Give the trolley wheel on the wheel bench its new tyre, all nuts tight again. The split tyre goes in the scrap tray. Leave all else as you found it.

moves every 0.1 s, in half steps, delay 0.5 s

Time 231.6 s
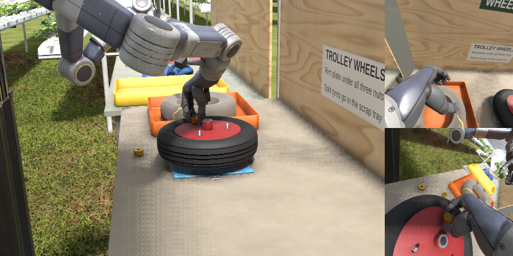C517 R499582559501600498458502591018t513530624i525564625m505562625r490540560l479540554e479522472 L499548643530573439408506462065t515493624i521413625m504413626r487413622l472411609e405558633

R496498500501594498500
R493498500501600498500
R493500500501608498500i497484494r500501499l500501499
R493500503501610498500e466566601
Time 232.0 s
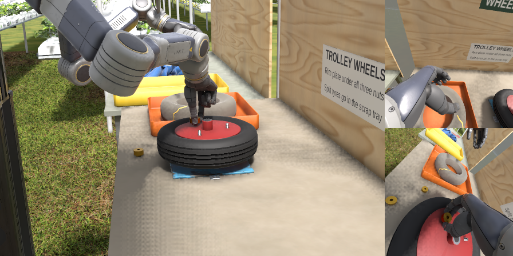C517 R499582559499600499526501596018t514530624i525564625m505562624r490541558l479540552e467528462 L499548643530573439408506462065t515493624i521413625m504413626r487413622l472411609e405558632

R495500504500608500500t505522492i497487496m500491496
R495500504500590500500t502509498i499495499m500496499e512520589
R495500504499564497500t501500500i500501500m500501500r500499501l500499501
R496500502499518497500t500498500i501502500m500502500
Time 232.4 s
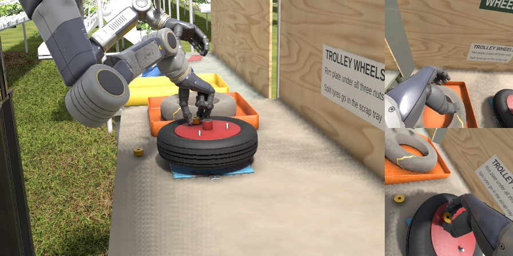C517 R499582558499600500583501555018t514530624i525565625m505562624r490541557l478541552e454544468 L499548643530573439408506462065t515493624i521413625m504413626r487413622l472411609e405558633

R497500501500470500500t501497500i500503500m500503500
R498498499502430501500t501496500i500504500m500503500e480492435
R498496499502404501500t502493500i499506500m500507500r500500503l501499502
R499496497502394501500i499504500m501507500r500499504l501499504e514454401
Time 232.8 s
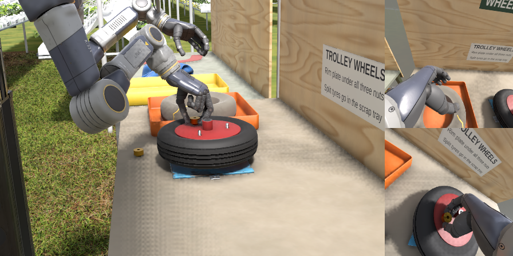C517 R498582559500600500599500487019t513529624i524565625m505563625r490542556l478542551e451554488 L499548643530573439408506462065t515493624i521413625m504413626r487413622l472411609e405558633

R501496498503392499500t501497500m501505500r500498504
R502496497503394499500r500500505
R501496498502402501500r500500504l500500502
R501496503502408501500
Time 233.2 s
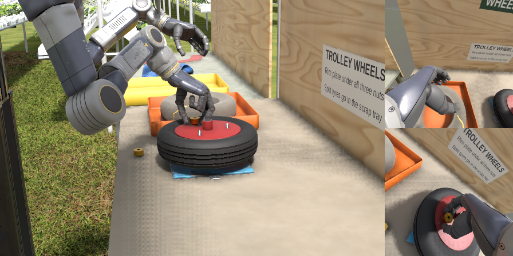C517 R498582559500600499599501517027t514526624i525569625m505567625r490541557l478541552e449554485 L499548644530573439408506462065t515493624i521413625m504413626r487413622l472411609e405558633

R500496504502410501500r500500502l500500502
R499496502502412501500
R497496501503410499500
R497498501503400499500r500500501l500500501
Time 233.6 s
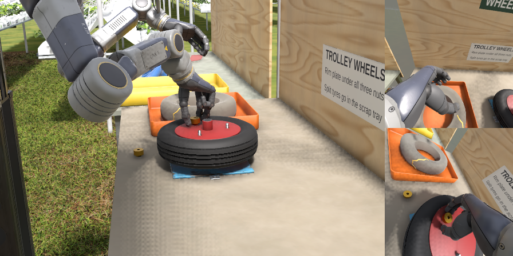C517 R499582558500600499556501583036t515521624i524572625m506573625r490540563l479540556e456540465 L499548643530573439408506462065t515493624i521413625m504413626r487413622l472411609e405558633

R497498501502392501500
R499498502500388500500l500499501
R499500502500384500500t500503500i500496500m500496500l501499501e560464607
R498500499500380500500t500510500i500490500m500489500
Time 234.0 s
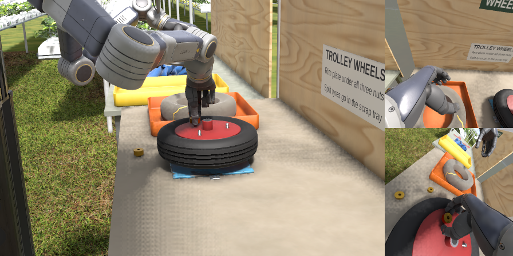C517 R499582559500600499493501600036t515521624i524572625m506573625r490540565l478540558e470525463 L499548643530573439408506462065t515493624i521413625m504413626r487413622l472411609e405558632

R498500499500384500500t501507499i500496499m500497499r500500499l501500500e536462612
R498498499500408500500t500501500i500498500m500498500r500501500
R499498497500440500500t500501500i500498500m500499500
R499500495500488500500t501513497i499491498m500492498r500500498l500500499
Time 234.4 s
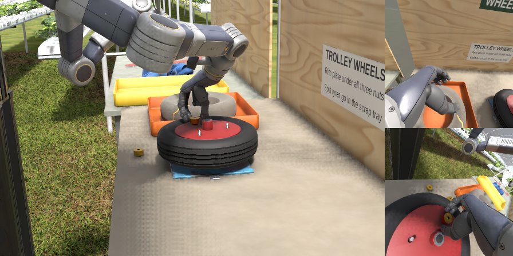C517 R499582559500600499423500563036t515522624i524572625m506573625r490540566l478540559e481521478 L499548643530573439408506462065t515493624i521413625m504413626r487413622l472411609e405558632

R499500495500536500500t502524493i498485496m499487496r500500497l500500497
R498500496501580498500t502516495i498490497m500492497e488520430
R498500496501608498500t503517495i498490497m500492497r500500497
R498498496500618500500t503520493i498489496m500492496r500500497l501501498e459534389
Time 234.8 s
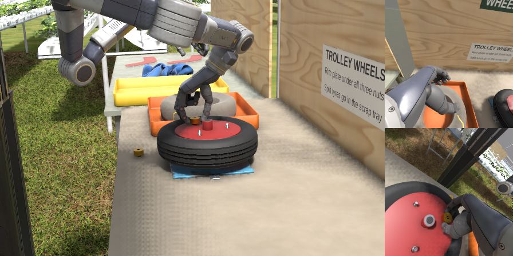C517 R499582560500600500400500493025t515527624i524567625m506567625r490540566l479539559e489514500 L499548644530573439408506462065t515493624i521413625m504413626r487413622l472411609e405558632

R497498498500618500500t504523492i498487496m499490496l501501498
R497498498500614500500t504526490i498486495m499488495r500500497l500501498e443530404
R496496500501610498500t505527489i498485495r500500497l500500498
R497496501501602498500l500500498
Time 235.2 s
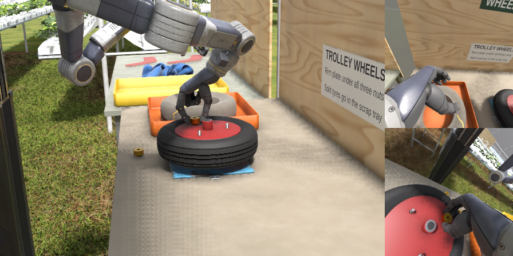C517 R499582559500600500402500518020t514529624i524565625m506563624r490540564l479539557e488516494 L499548644530573439408506462065t515493624i521413625m504413626r487413622l472411609e405558633

R497496501503592499500r500501497l500500498e459510455
R497496501500586500500
R497496501500584500500
R497498501501584498500r499501499l500501499e449562507
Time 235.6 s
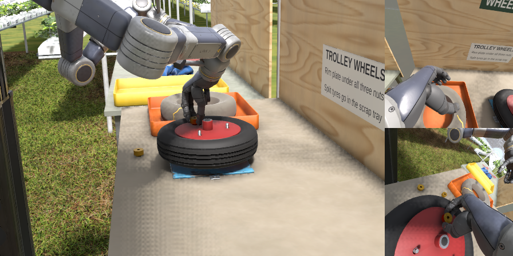C517 R499582559500600499460501592019t514530624i524565625m506563624r490540560l479540554e478523472 L499548643530573439408506462065t515493624i521413625m504413626r487413622l472411609e405558632

R496498500501588498500
R496498500500598500500
R496500500498606499500r500502499
R495500501498610499500e467570599
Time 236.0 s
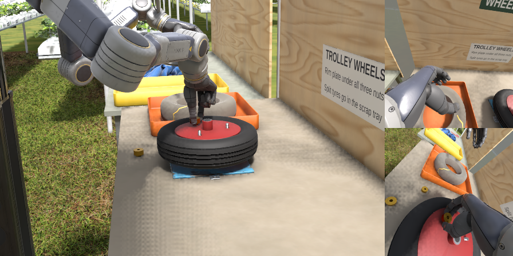C517 R499582559499600499527501596019t515530623i524565625m506563624r491541557l479540552e468526461 L499548643530573439408506462065t515493624i521413625m504413626r487413622l472411609e405558633

R495500501498608499500t503523492i498487496m500490496
R496500502498592499500t501510497i499495498m500496498r500499500
R496500502498570499500t501500500i500501500m500501500e519506570
R497500501497540501500t501498500i500502500m500502500
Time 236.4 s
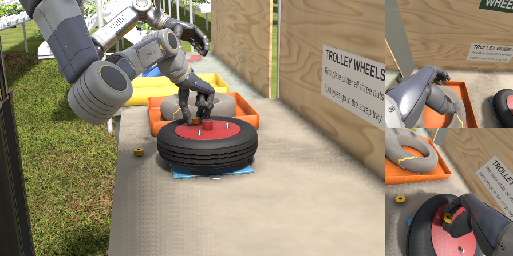C517 R499582559499600500583500556019t515530623i524565625m506563624r490542556l478541551e456542467 L499548643530573439408506462065t515493624i521413625m504413626r487413622l472411609e405558633

Rt502497500i500503500m500502500
Rt501497500i500504500m500503500
R497500498500500500500t501494500i500506500m500506500r500499502l500500502
Ri500504500r500498506l500499503
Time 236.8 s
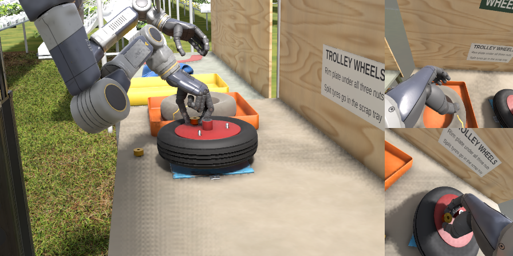C517 R498582559500600501599500487020t513529623i524565625m506564625r490543556l478541551e451553487 L499548643530573439408506462065t515493624i521413625m504413626r487413622l472411609e405558633

R497500498500498500500m501504500r500499505l501497504
R498500496500482500500i500501500l501498505
R498500496500458500500r500500502l500500503
R498498496500430500500r500500502l500500503e483492434
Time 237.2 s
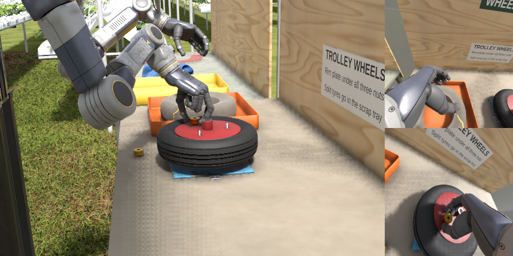C517 R498582559500600500597500476027t515526624i524569625m506567625r490542556l478541551e454553492 L499548644530573439408506462065t515493624i521413625m504413626r487413622l472411609e405558633

R498498496500406500500r500500502
R500498496500394500500r500500502e517452401
R502496497500392500500r500500502l500500502
R501496498500396500500r500500502
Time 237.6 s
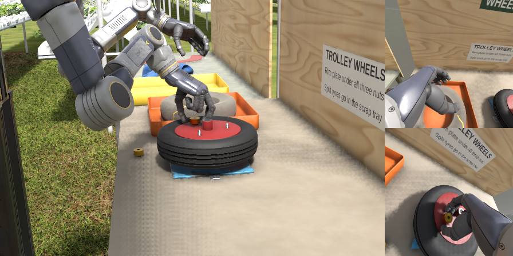C517 R498582559500600500598500481036t515521624i524572625m506572625r490540561l479539556e453553491 L499548644530573439408506462065t515493624i521413625m504413626r487413622l472411609e405558633

R500496500502402501500r500500502
R499496502502408501500
R499496502502414501500
R499498502502416501500
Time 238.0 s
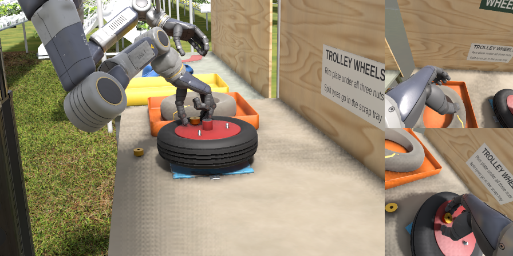C517 R498582559500600499585500553036t515521624i524572625m507572625r490540564l478539558e452548474 L499548643530573439408506462065t515493624i521413625m504413626r487413622l472411609e405558633

R499498502502414501500
R499498502502406501500
R497498501502396501500
R498498499500388500500
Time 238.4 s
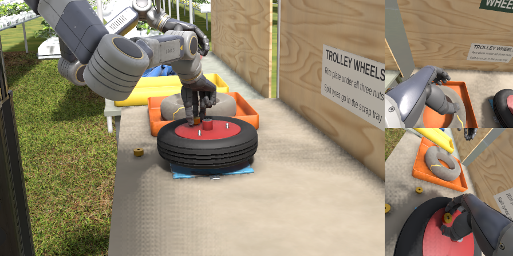C517 R498582559500600499528501596036t515521624i524572625m507572625r490540566l478539560e465530461 L499548643530573439408506462065t515493624i521413625m504413626r487413622l472411609e405558633

R500500500500384500500t500500501i500499501m500499501e559468605
R500500500500382500500t500508501i500491501m500491501
R498500499500380500500t500511500i500489500m500490500e539464618
R498500499500398500500t500506499i499496499m500497499l501500499
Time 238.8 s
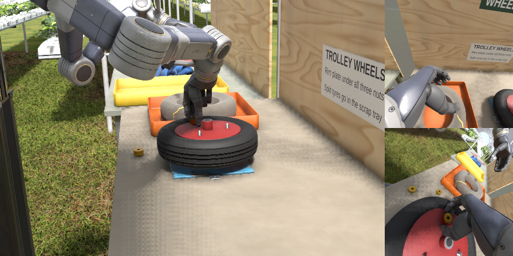C517 R499582559500600499462501592036t515521624i524572625m507572625r490540566l478539560e475522467 L499548643530573439408506462065t515493624i521413625m504413626r487413622l472411609e405558633

R498500499500428500500t501515496i499492497m499493497r500500498l501500497
R498500496500474500500t502524491i498487495m499489495r500500497
R498498496500522500500t502529489i498484495m499486494e499500483
R498498496501568498500m500488495r500500497l501500497
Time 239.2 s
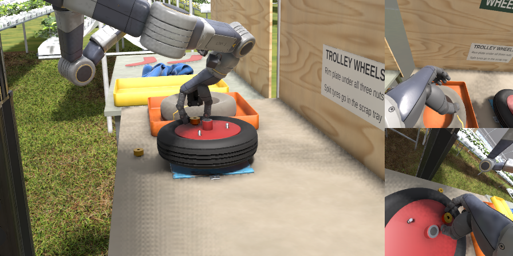C517 R499582559500600500405500530029t515524625i524568626m507568626r490540566l478539560e487517488 L499548643530573439408506462065t515493624i521413625m504413626r487413622l472411609e405558633

R498498496499600497500t503528489i497484495m500488495r500500497e479526406
R497498498500616500500
R497498498500620500500r500500497l500500498e452532388
R496496500501616498500
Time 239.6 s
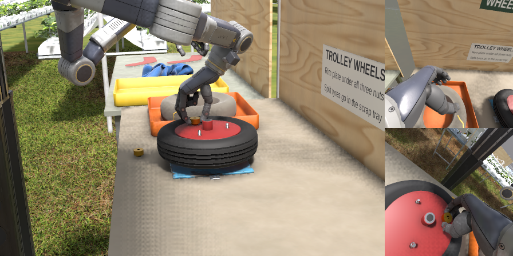C517 R499582559500600500400499492019t516530624i524565625m506563624r490540564l479539557e490513502 L499548644530573439408506462065t515493624i521413625m504413626r487413622l472411609e405558632

R496496500501610498500t505529489r500500497l500500498e445520412
R497496501502604501500
R497496501502596501500e447530452
R499496502500590500500t506529489r499501499l500501499e447540471
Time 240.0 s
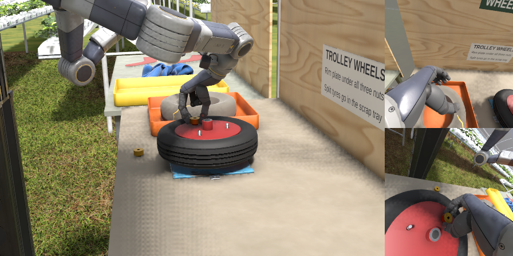C517 R499582559500600499422500562019t514530624i524564625m506563624r490540561l479539555e485518484 L499548643530573439408506462065t515493624i521413625m504413626r487413622l472411609e405558632

R498496499500588500500
R498496499500588500500
R498498499498590499500r500501499l500501499
R496498500498598499500
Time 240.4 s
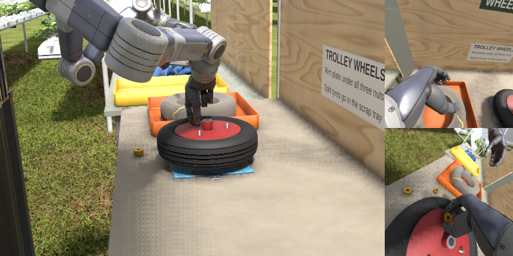C517 R499582559500600499491501600019t513530624i524564625m506563624r491540558l479539553e473523465 L499548643530573439408506462065t515493624i521413625m504413626r487413622l472411609e405558633

R496500500499606497500
R496500500498610499500r500501499l500501499
R496500500498610499500t506526490i498486495m500489495e484552609
R497500501498594499500t502512496i499494498m500495498
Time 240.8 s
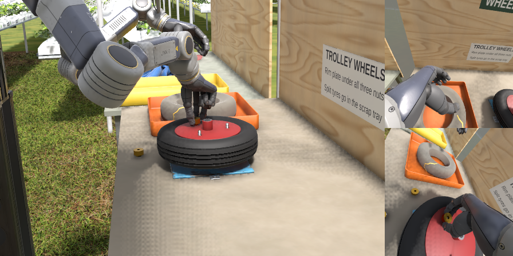C517 R499582559499600500554501584019t514530624i524564625m506563625r490541557l479540552e462533462 L499548643530573439408506462065t515493624i521413625m504413626r487413622l472411609e405558633

R497500501497572501500t500499500i500501500m500501500r500499501l500499501
R496500500497526501500t500498500i500502500m500502500
R495500497497478501500t501497500i500503500m500503500e497496482
R496500495497436501500t501497500i500504500m500503500
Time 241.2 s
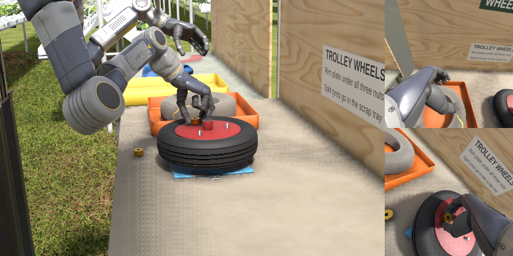C517 R498582559500600501595500531019t514530624i524564625m506564625r490541557l478541551e450551477 L499548643530573439408506462065t515493624i521413625m504413626r487413622l472411609e405558633

R498500496499408502500t501493500i500507500m500507500r500500502l501500501e491480413
R499498495500394500500t501495500i500505500m500507500r500500504
R500498496500392500500m500503500r500499503l501499505e539434402
R503498499500394500500r500500506l500499504
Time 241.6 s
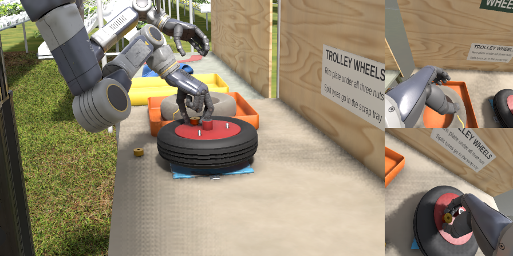C517 R498582559500600501598500482023t513528624i524565625m506566625r490541557l478541551e451554491 L499548644530573439408506462065t515493624i521413625m504413626r487413622l472411609e405558633

R503498499499400502500
R500498500501406503500r500500504l500500502
R499498502502410501500
R499498502502412501500r500500502l500500502
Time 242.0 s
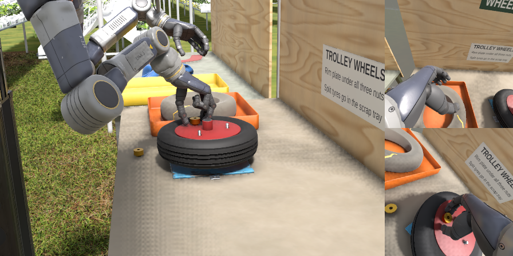C517 R498582559500600499586500552036t514522624i524572625m506573625r490541560l478541553e450550475 L499548643530573439408506462065t515493624i521413625m504413626r487413622l472411609e405558633

R499496502502410501500
R500498500502402501500
R498500499502396501500l501500501
R497500501500388500500
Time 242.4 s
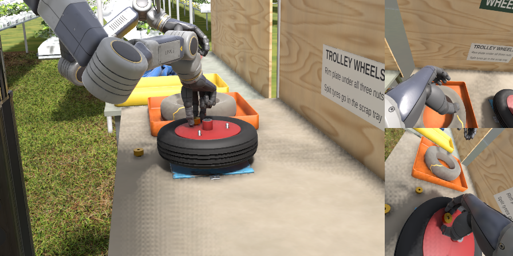C517 R498582559500600499529501596036t514521624i524572625m506572625r490540565l478540557e464531462 L499548643530573439408506462065t515493624i521413625m504413626r487413622l472411609e405558633

R498500499500382500500t500501500i500497500m500498500l501499501e559466605
R500500500500382500500t500509500i500490500m500490500
R500498500500384500500t501505500i499497500m500498500r500500499e538462616
R498498499500402500500t500500501i500498500m500499500
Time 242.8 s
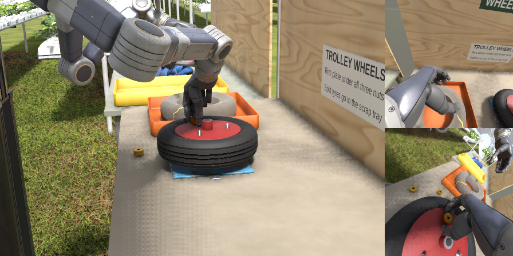C517 R499582559500600499460501591036t514521624i524572625m506572625r490540566l478540558e475523468 L499548643530573439408506462065t515493624i521413625m504413626r487413622l472411609e405558633

R498500499500430500500t500503500i500496500m500496500
R497500498500478500500m500496500
R498498496500528500500t500505500m500495500e499504478
R499500495501572498500t501507499i499496499m500498499
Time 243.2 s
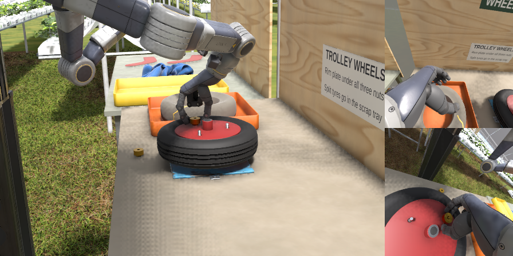C517 R499582559500600500408500538031t515523624i524569625m506569625r490540566l479539559e487517489 L499548643530573439408506462065t515493624i521413625m504413626r487413622l472411609e405558633

R499500495501602498500t503519495i498491497m500493497r500500498l500500498e477528402
R497498498500616500500t504529489i497485495m499487494r500500497
R497498498500620500500t504530488i497485494m499486494l501500497e450534392
R497496501501616498500t505530488i497483494m499484494r500500497
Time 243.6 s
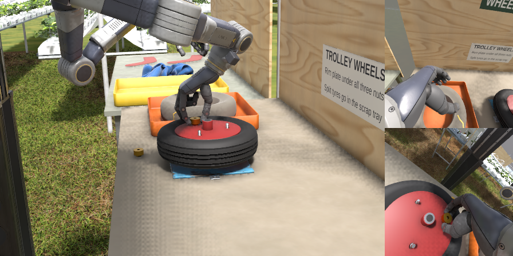C517 R499582560500600500400500493023t515527624i524565626m506565625r490540566l479539559e490514502 L499548644530573439408506462065t515493624i521413625m504413626r487413622l472411609e405558632

R497494501501612498500r500500497l501501497
R497494501502602501500t504522493i498487496m500489496e451514434
R499494502502590501500t504522492r500500497l500500498
R500496500500584500500t504523492l500500498
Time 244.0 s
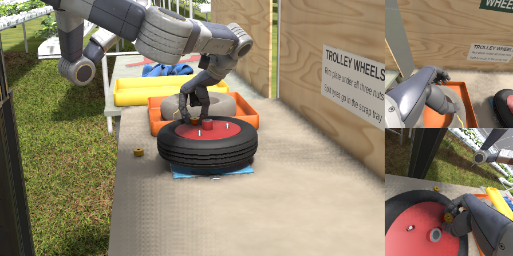C517 R499582559500600499423501563019t514530624i524563626m506564625r490540564l479539558e485519484 L499548643530573439408506462065t515493624i521413625m504413626r487413622l472411609e405558633

R498496499500584500500t503523492r500501497l500500498
R498496499500584500500t502521493i498488496m500490496l500501498
R499496497500586500500e446574521
R498498496499596497500t503519494m500491496r499501498l500501499
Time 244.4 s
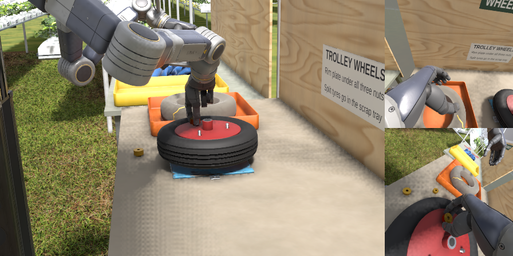C517 R499582559500600499492501600019t514530624i524563626m505563625r491540561l479540555e472524465 L499548643530573439408506462065t515493624i521413625m504413626r487413622l472411609e405558633

R495500497499604497500t503518494i498489497l500501499
R497500498498608499500r499501499e461574593
R499500497497610501500t507519494i498489496m500488495r500502499l500501499
R498500496497600501500t510520493m500487494e503532597
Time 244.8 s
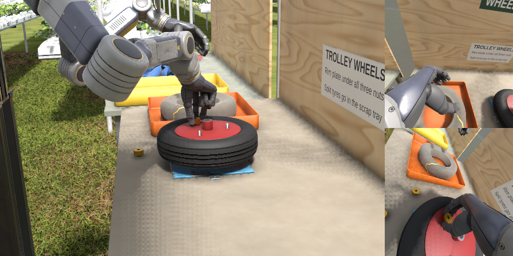C517 R499582559499600499545501589019t515529624i524563626m505563625r491541558l479540553e464530461 L499548643530573439408506462065t515493624i521413625m504413626r487413622l472411609e405558633

R498500496498578499500
R498500496498550499500t510524492i497487496m499486494
Rt510529489i496485495m499484493
Rt511530488m499483492
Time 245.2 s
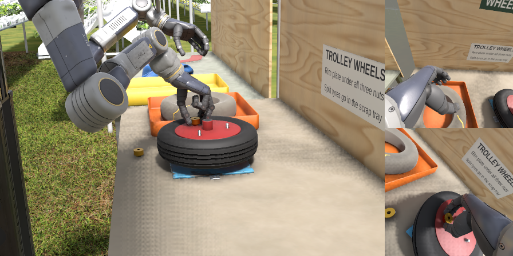C517 R498582559500600501597500526019t509530624i525562626m506566626r490542556l478541551e452549475 L499548644530573439408506462065t515493624i521413625m504413626r487413622l472411609e405558633

Ri496484494
Ri497484494m499483493
R498498496500498500500t506515496i498492498m499491497
R498498496500492500500t499500500i499500500m500499500
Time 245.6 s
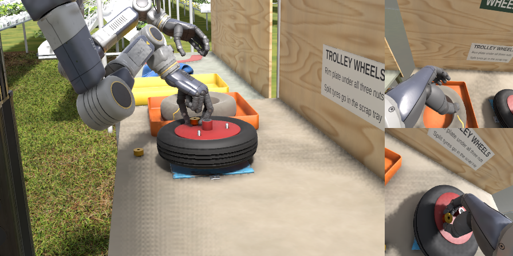C517 R498582559500600500597500477019t511530624i525562625m506565625r490543556l478542551e453553491 L499548644530573439408506462065t515493624i521413625m504413626r487413622l472411609e405558633

R498500496500482500500t500498500i500502500m500501500
R498500496499470502500t500497500i500503500m500503500
R496500495499452502500t500497500i500503500m500504500e493494456
R498498496500434500500t501493500i500508500m500508500r500499502l500499501
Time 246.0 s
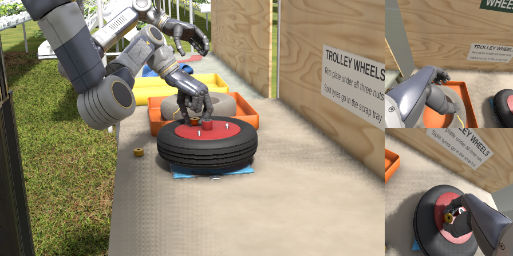C517 R498582559500600500597500476018t511530624i524562626m506565625r490543556l478542551e453553492 L499548644530573439408506462065t515493624i521413625m504413626r487413622l472411609e405558632

R499498497500426500500t504506499i499495499m500497499r500497510l501497509e500474426
R499498497500422500500t505519496i498488497m500489497r500497508l501498507
R499500497502426501500t505531490i497481495m500482494r500499503l501500503
R499500497502436501500t501497501i500501500m500500501r500500503l500500503e529452443
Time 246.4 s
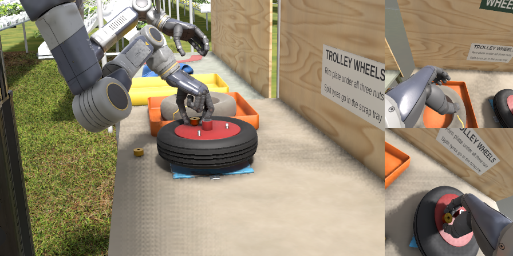C517 R498582559500600500600500494024t511527624i525566626m506567626r490543556l478542551e452553489 L499548644530573439408506462065t515493624i521413625m504413626r487413622l472411609e405558633

R498498499503468499500t500509497i499494498m500498499r500500501l500500501
R497498501500514500500t498520493i499488496m500493497r500500499l500500499
R497500501500550500500t500530488i498483494m500488495
R497500501500570500500r500500497e476546560
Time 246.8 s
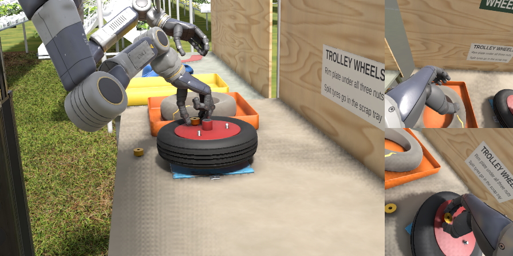C517 R498582559500600499588501548020t515530624i524565625m506565625r490540564l479539558e452548474 L499548643530573439408506462065t515493624i521413625m504413626r487413622l472411609e405558632

R497498501500578500500m499488495r500500497l501501498
R498498499498578499500t506528489i497486495m499486494l501501498
R499498497498574499500t510528489i497487496r500500497l501501498e509516571
R500498496500566500500t513527490r500501497l500500498
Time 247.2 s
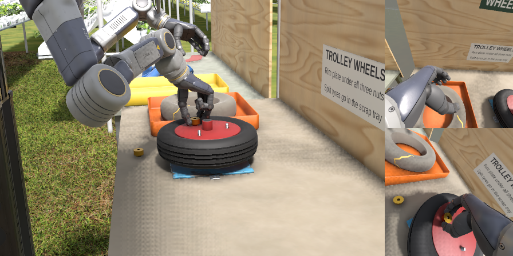C517 R498582559500600499583501556019t515530624i524564625m506564624r490540563l479540557e454544468 L499548643530573439408506462065t515493624i521413625m504413626r487413622l472411609e405558633

R499498495500546500500t515528489m499484493l500500498
R497498493500522500500t517528489r500501498l500500498
R497498498t517527489i496486494m499487494r499501498
hold
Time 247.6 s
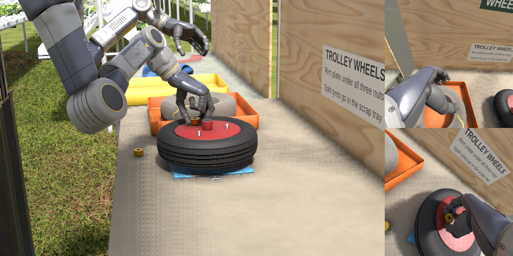C517 R498582560500600500600500503017t506532623i525562624m506566625r490540560l479541555e450553484 L499548644530573439408506462065t515493624i521413625m504413626r487413622l472411609e405558633

Rt517527489i496484494r499501499l500501499
R498498499500502500500t509514497i498491498m500493498
R498498499500506500500t499500500i501500500m501500500r501500501l500500501
R498496499500508500500t500499500i500501500m500502500l500499501
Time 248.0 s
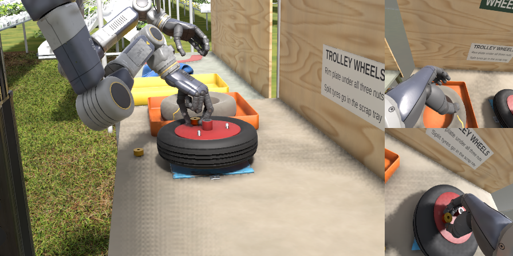C517 R498582559500600500597500476016t507532622i525563625m506564624r490541557l479541552e453554492 L499548643530573439408506462065t515493624i521413625m504413626r487413622l472411609e405558632

R498494499500508500500t500498500i500503500m500503500
R497488498500498500500t501497500i500503500m500503500
R497478498500482500500t503491500i500508500m500508500r500499502l501500501
R496466502500462500500t506486501i499511500m500511501r499500503l500500502e510492476
R490458508500444500500t507489501m500508500r499499503l501499505e514486464
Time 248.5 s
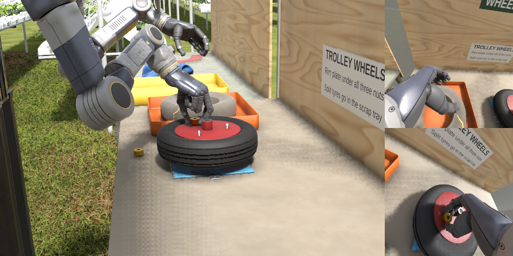C517 R498582559500600500597500476017t507532623i525564625m506564624r490542556l478542551e453553493 L499548643530573439408506462065t515493624i521413625m504413626r487413622l472411609e405558632

R480464523500432500500i499505500m500504500e513486463
R468482539500426500500t503498501i499501500r500500502l500499504e510486471
R458494552500424500500r500500502l500499503e513486478
R455498557500424500500r500500502l500500502e522480483
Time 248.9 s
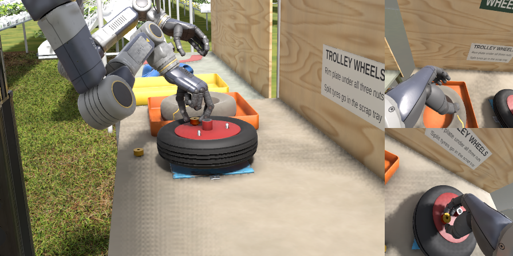C517 R498580559500600500598500478026t507527623i526568626m506569625r491542558l478541552e454553492 L499548644530573439408506462065t515493624i521413625m504413626r487413622l472411609e405558632

R455498557502426501500t501500500r500500502e529476487
R456500555502426501500r500500502e536472494
R458504552502424501500r500500502e540470498
R461510549502424501500r500500502e543466502
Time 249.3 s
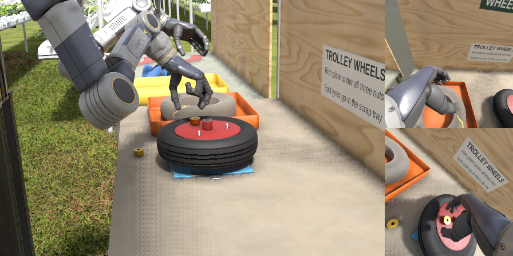C517 R494573565500600499597500526046t513517624i524578626m506577625r490541561l479540557e456550485 L499548643530573439408506462065t515493624i521413625m504413626r487413622l472411609e405558633

R467520541502424501500e542464504
R474530531502424501500r500499501e540464507
R483544520502426501500e536466510
R489556510502426501500e529474517
